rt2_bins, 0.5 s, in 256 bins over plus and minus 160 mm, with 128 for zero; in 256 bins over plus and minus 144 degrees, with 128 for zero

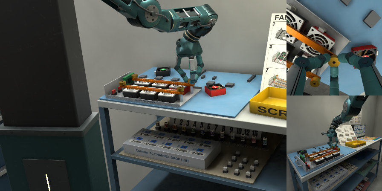R 483 -265 950, -1 0 -100, -20 -98 0, 19, tips 0 -18 152, 15 9 151, -16 9 152. Base. Camera -959 -509 1444, 90 27 -35, 25 -96 -11

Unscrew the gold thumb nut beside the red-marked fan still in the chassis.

0 127 128 128 125 128 170 247 128 125 130 132 129 130 124 130 130 128 128 128
